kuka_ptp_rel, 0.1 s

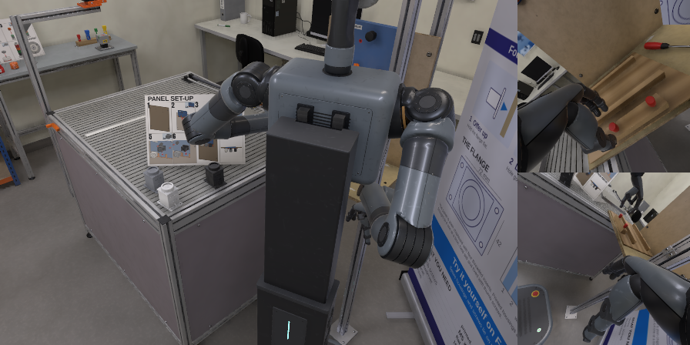R joints -59 13 -34 131 5 -41 -33, 199 -106 942, -1 -1 -100, 77 64 -1, 96, tips 17 -13 122, 29 106 123, 6 107 125, -18 107 121. L joints 2 50 -31 110 29 -48 23, 518 254 1006, 0 0 -100, -95 32 0, 46, tips 17 -15 123, 26 -78 124, 6 -78 124, -13 -41 66. Torso joints 903. Base. Camera -827 -199 1854, 75 34 -57, 42 -91 0

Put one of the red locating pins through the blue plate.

L: PTP_REL {A1 0.10, A2 -0.05, A3 -0.09, A4 -0.09, A5 -0.05, A6 -0.21, A7 0.07}
L: GRIP(46.3)
